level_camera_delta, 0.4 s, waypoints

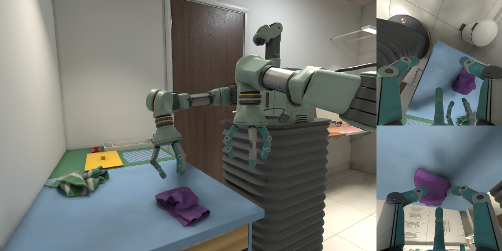R -50 215 598, 19 96 -22, 97 -15 21, 54, tips 0 -35 147, 31 17 147, -31 18 147. L 173 153 540, 0 100 0, -15 0 -99, 90, tips 0 53 146, 46 -26 146, -46 -27 146. Base. Camera 1104, 0 11 99, 100 2 0

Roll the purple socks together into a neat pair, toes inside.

R488526504494537497490t500505499i494497499m505497499 L500500501500500500501i501499500m500500500 B500500500
